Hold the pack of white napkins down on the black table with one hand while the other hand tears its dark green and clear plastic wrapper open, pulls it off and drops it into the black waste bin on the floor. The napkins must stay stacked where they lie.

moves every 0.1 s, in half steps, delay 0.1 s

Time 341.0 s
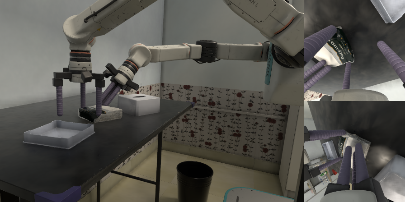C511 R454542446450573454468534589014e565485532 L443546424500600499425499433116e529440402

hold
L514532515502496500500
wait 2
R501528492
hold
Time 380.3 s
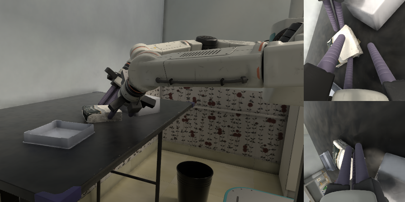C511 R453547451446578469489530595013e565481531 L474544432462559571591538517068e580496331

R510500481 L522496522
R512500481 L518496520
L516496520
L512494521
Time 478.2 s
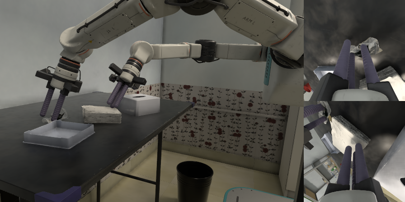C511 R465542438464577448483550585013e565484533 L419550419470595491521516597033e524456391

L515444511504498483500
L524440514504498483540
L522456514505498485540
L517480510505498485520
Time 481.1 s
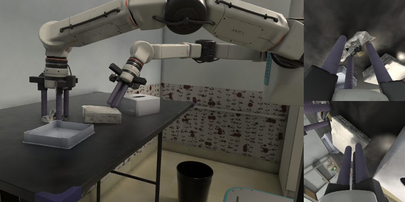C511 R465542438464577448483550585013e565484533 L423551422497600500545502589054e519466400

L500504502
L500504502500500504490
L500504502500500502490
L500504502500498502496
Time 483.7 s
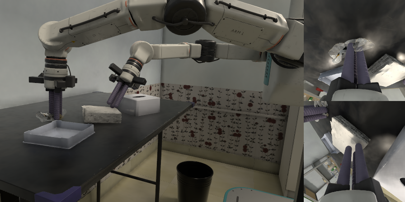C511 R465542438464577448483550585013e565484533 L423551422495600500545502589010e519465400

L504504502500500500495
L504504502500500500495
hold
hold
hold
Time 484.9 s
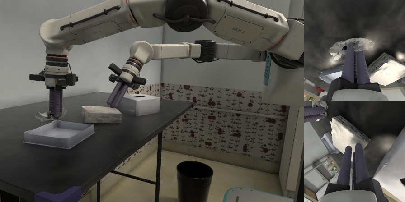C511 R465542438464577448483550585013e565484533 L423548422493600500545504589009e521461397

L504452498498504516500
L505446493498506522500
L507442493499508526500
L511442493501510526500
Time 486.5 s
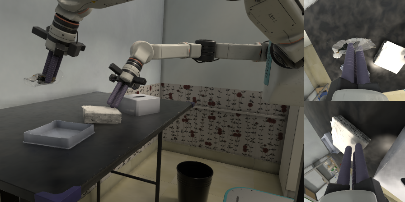C511 R465542438464577448483550585013e565484533 L421516412457587525558505581009e541453363

L498454480525512511500
L500458482525512511500
L505464485525512511500
L509468487525512511500
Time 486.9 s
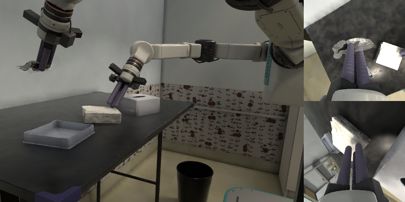C511 R465542438464577448483550585013e565484533 L421507408454576545566495575009e546461354

L511472491523512512500
L513476493523514512500
L516484496521516512500
L520490498517518510500
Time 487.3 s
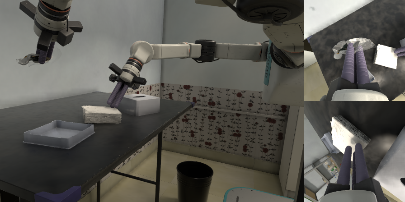C511 R465542438464577448483550585013e565484533 L423502406453563562574489567009e550468348

L530496501511522509500
L542500502505526508500
L555506502501528508500
L563508506499530508500
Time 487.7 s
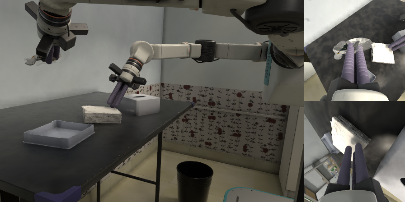C511 R465542438464577448483550585013e565484533 L431503406462557573585492551009e553473345

L573510507501530508500
L583514508501530508500
L591518509501530508500
L598520510499530506500
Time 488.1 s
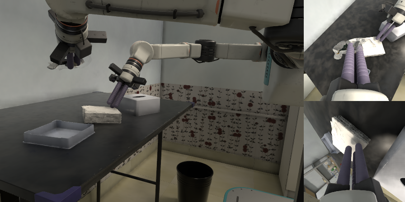C511 R465542438464577448483550585013e565484533 L448506407475554580595498532009e561482339

L602522512499530506500
L606524513501530506500
L610528515501530506500
L612530515501530508500
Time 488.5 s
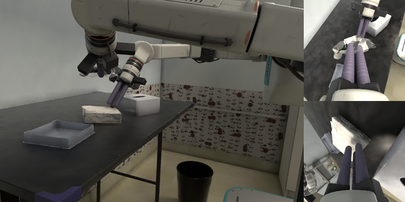C511 R465542438464577448483550585013e565484533 L470512410489553584599504511009e572494334

L612530517499532508500
L612532519499532506500
L610534519499530506500
L609534519501530506500
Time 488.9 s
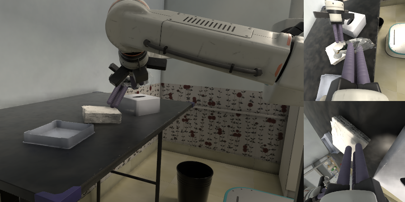C511 R465542438464577448483550585013e565484533 L494519413504553585599511489009e584506331

L607536519501530506500
L601538520499530506500
L595536520499530506500
L587538521499530506500
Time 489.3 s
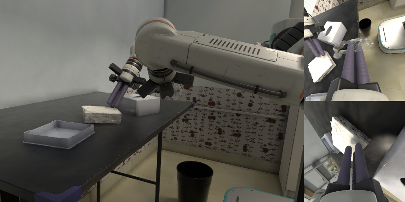C511 R465542438464577448483550585013e565485533 L516527418519553582593516468009e594512331

L579540522497530506500
L573542523495528507500
L569546521488526505500
L566552519483526506500
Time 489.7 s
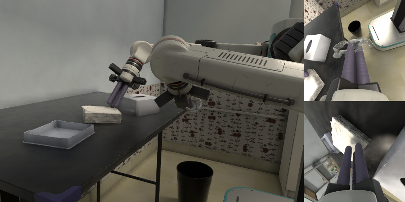C511 R465542438464577448483550585013e565485533 L532537422533558574583519448009e598511330

L564560518483524506500
L564564518483524506500
L562568518483524506500
L560572520481522506500
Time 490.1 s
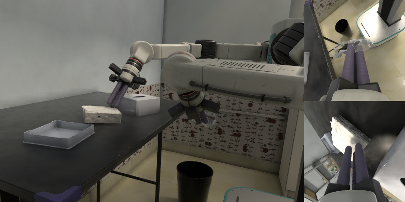C511 R465542438464577448483550585013e565485533 L546552426543568559571514431009e596507329

L557572522481522506500
L553570523483524506500
L549570527483524506500
L543566530483522506500
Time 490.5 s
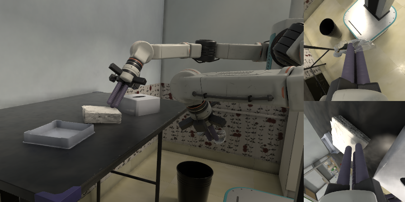C511 R465542438464577448483550585013e565485533 L558568432550577540557506418009e585501330

L531550527486518505500
L521536524490512505500
L516530522490510505500
L519532528494508505500
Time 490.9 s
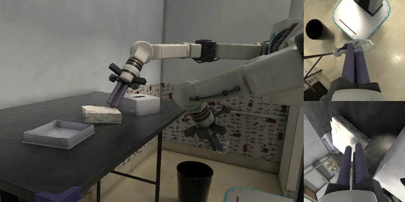C511 R465542438464577448483550585013e565484533 L563578437551582526547499412009e566490336

L522540542502500504500
L522544554506492503500
L520546558509490505500
L520546560511490505500
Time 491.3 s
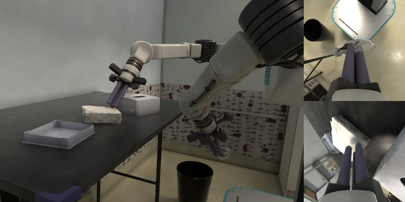C511 R465542438464577448483550585013e565484533 L568588448548583529548502413009e548482348

L520546560511490505500
L520544560509490505500
L518544562509490505500
L515534553508490503500
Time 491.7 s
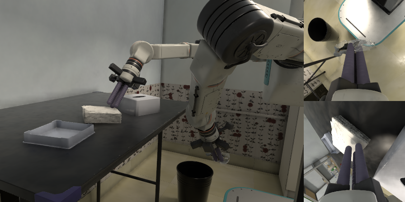C511 R465542438464577448483550585013e565484533 L572599461544582537554509416009e534484362

L509516529
hold
hold
hold
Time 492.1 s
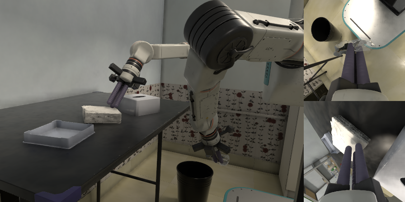C511 R465542438464577448483550585013e565484533 L574601464543581540556511418009e532486365

L509522531504496504500e481522530
L520546562507492505500e464550562
L523552572508492503500
L521548570508490503500e478564557
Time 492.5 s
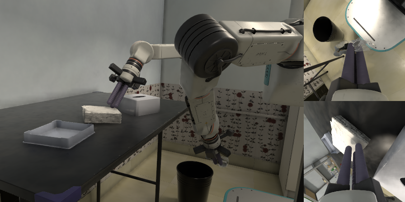C511 R465542439464577448483550585013e565485533 L576609475539581544559515420008e526495376

L519546570511490505500e489572551
L518546575511490505500e497578549
L516548577509490505500e501578550
L517548583509488505500e507582552
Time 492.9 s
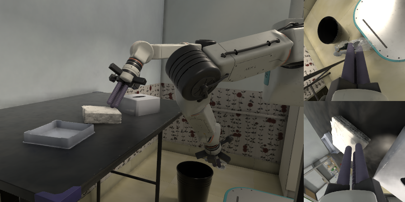C511 R465542438464577448483550585013e565484532 L580620491534578552563522426008e525510388

L515546585511488507500e513582549
L513544585509488507500e522584542
L511542587509488505500e532586539
L507542588507488505500e537584543
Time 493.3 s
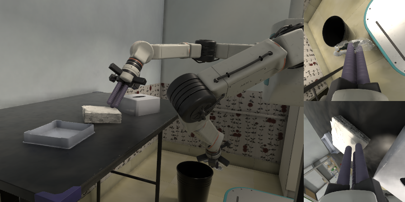C511 R465542438464577448483550585013e565484532 L583630509527576559568528433008e529528398

L503542590507488505500
L499540591507488505500
L495538591507488505500
L491536593505488506500
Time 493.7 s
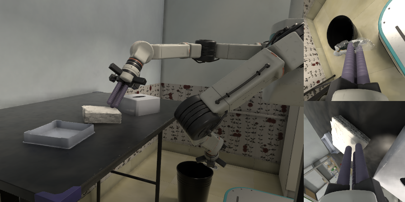C511 R465542438464577448483550585013e565484532 L583639529520574564572533440008e536543410

L488536596505488506500
L484534596507488505500
L484534596507488505500
L480532599507488505500
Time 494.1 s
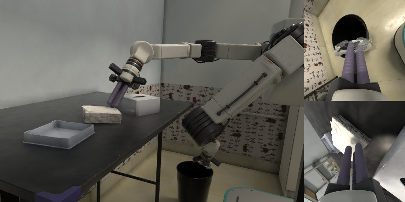C511 R465542438464577448483550585013e565484532 L580647550512572569576538447008e545553426

L478528599505488506500e558536574
L474526599505488506500e560530578
L477522587505488506500e554520575
L487512548
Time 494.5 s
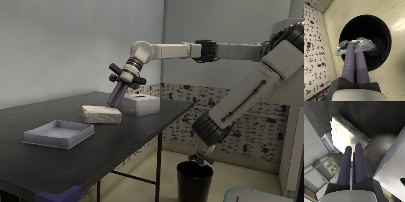C511 R465542439464577448483550585013e565484532 L575653571504569572579542455008e557558442

L495502515502496502540
L500500500502498500540
L500500498500500500540
L498498500500500500540
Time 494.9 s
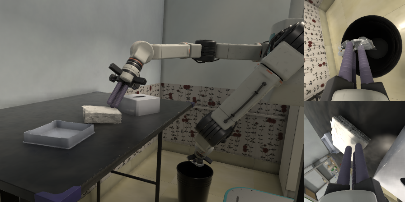C511 R465542438464577448483550585013e565484532 L575653572503569573579543456044e558559443

L500498502500500500540
L502500500500500500539
hold
hold
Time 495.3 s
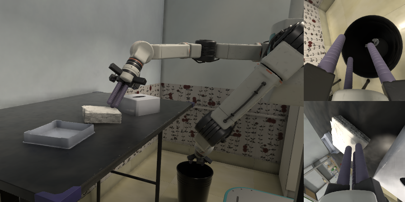C511 R465542439464577448483550585013e565484532 L575653572503569573579543456088e558559443

L500498500
hold
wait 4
L503478466496498496500
L503460431493496493500
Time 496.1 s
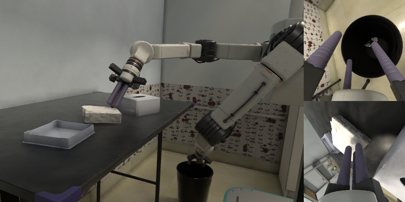C511 R465542439464577448483550585013e565485532 L575652570503569572580541456088e556558441

L501454415493496491500
L504454417491496489500
L502454419491496489500
L500454420491496489460e460468428
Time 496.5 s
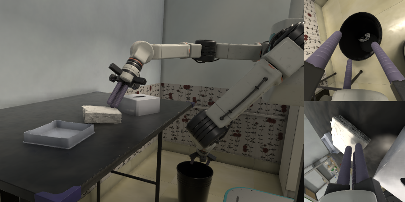C511 R465542439464577448483550585013e565484532 L575641552506573568584533457088e545553424

L500452418491496489460e465466429
L500452418493496489460
L498452420493496489460
L496452420491496489483
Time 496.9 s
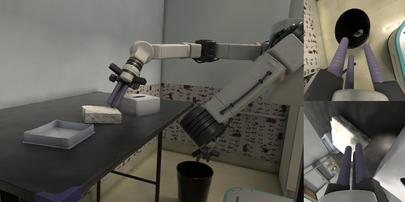C511 R465542438464577448483550585013e565484532 L574631534510576564588523458042e538545408

L496452420491496489500
L494452420493498491500
L492452420495500490500e483444429
L492452420495500490500e488442427
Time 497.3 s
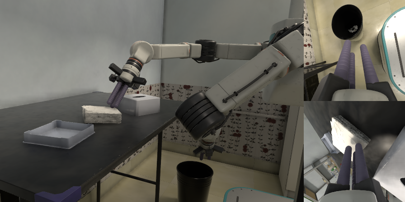C511 R465542438464577448483550585013e565484532 L572621516514579560590515459030e533533392

L492452420495502492500e493438428
L492452420497502492500
L492452418497502492500
L491450416497502492500
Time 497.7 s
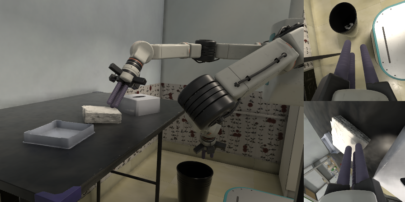C511 R465542438464577448483550585013e565484532 L570610498519579558590509458030e533519376

L490450419497502490500
L488450421497502490500e527428427
L488450421495502492500e539434426
L488450421495502492500e549438427
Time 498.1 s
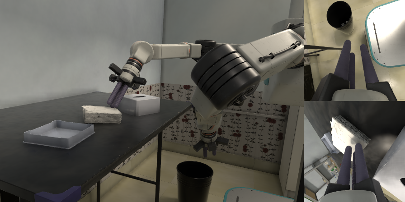C511 R465542438464577448483550585013e565484532 L567599480524579556590503457030e540503359

L486450423497502492500
L484450425497502490500
L483448429497502490500
L481446432497502492500
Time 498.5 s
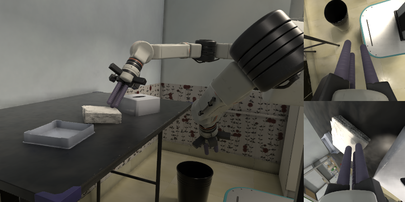C511 R465542438464577448483550585013e565484533 L564588464529579554590496457030e555492343

L477444434499502494500
L476444438
L470440441504500500500
L462434444506498503500
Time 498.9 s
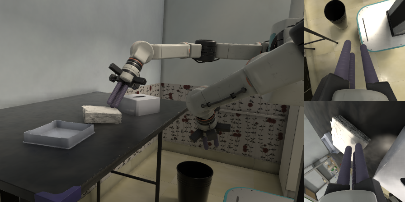C511 R465542438464577448483550585013e565484533 L558576450531577555590495456030e574488332

L456428446507498505500
L453424449507500505500
L447422451507498505500e553494487
L443420454509498505500
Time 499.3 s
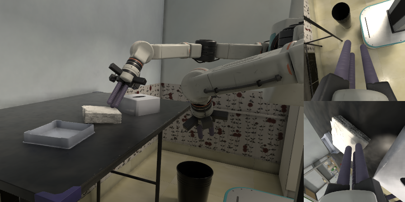C511 R465542438464577448483550585013e565485533 L547560438527576560591501458030e591486327

L439420456509498505500
L433418459509498505500
L432422461507498505500
L432424463507498505500
